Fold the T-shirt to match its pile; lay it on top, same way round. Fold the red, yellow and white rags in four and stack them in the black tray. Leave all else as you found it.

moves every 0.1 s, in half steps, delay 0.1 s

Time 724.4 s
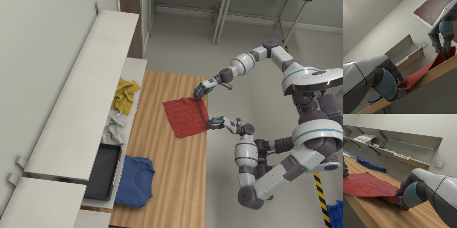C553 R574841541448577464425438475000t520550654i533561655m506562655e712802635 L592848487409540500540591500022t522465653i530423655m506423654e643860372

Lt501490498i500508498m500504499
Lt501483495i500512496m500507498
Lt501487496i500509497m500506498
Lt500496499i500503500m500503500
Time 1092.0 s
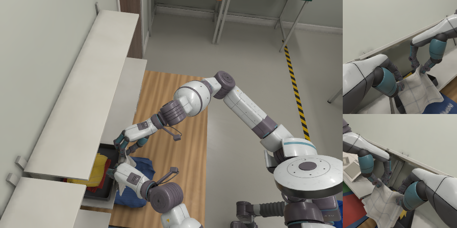C553 R472734375459587472416452476000t522551651i530572654m506572653e585742481 L470734351462587531582547469000t524449651i530428654m505429653e567732228

R449504515499498506500e488512491 L450502511503500507500
R447508517499498506500e488512491 L446508511
R447510515499498506500e484514488 L444510510503498505500
R448510513497500505500e481518485 L444510510503498505500
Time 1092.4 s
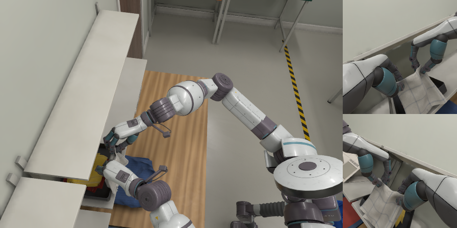C553 R460735379456585470418449474000t522551651i530572654m506572653e582744478 L458734354458585533580551469000t524448651i530428654m505429653e562733234

R450512511e481512483 L447512507501500504500
R451512509500500502500 L452512506
R454512506 L454514504
R456516506 L454518504
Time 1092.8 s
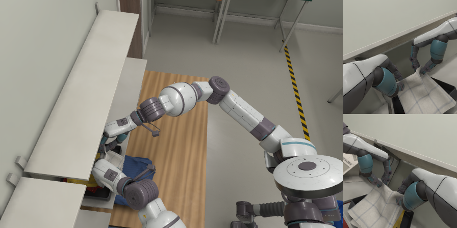C553 R450737380455584470419448475000t522551651i530572654m506572653e577746473 L448737355457584533579553469000t524448651i530428654m505429653e558735240

R456520506 L454520502
R457522507500502500500 L454522502
R460522505500504500500 L456524503502500498500e487510522
R462522506 L461524501
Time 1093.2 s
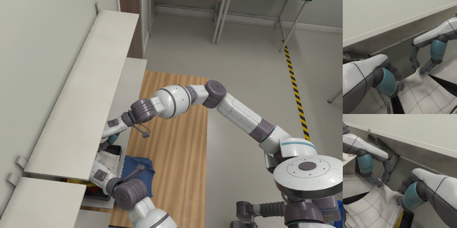C553 R442741381455584470418448475000t522551651i530572654m506572653e574748470 L439741356457584533579552469000t524448651i530428654m505429653e556738244

R464524504500502500500e487502483 L465522502
R466524505500504498500e489500483 L465522502500498500500
R468520505 L467522501498498498500
R470522504500502498500 L469520501
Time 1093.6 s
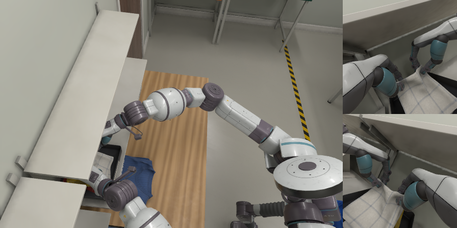C553 R433746382456585471417449477000t522551651i530572654m506572653e570749464 L431746357459585533580551469000t524448651i530428654m505429653e552740250

R472522504500504498500 L471522502500500498500
R474520505498504498500 L473520502501498496500
R477520503499504496500 L475520501499498496500
R479520503501504496500 L477520501498498498500
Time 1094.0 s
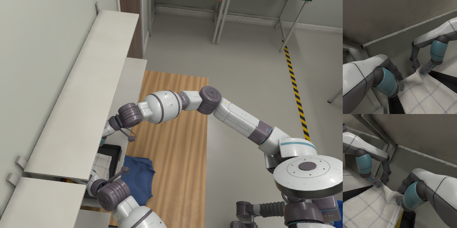C553 R428750382457586471416451479000t522551651i530572654m506572653e568750461 L426750357461586533582549470000t524448651i530428654m505429653e550742253

R479520503501504496500 L477520501499498496500
R481520502501504496500 L479520501
R481520502501504496500 L481518502499500496500
R483518502501504496500 L484518500499500496500e494502517
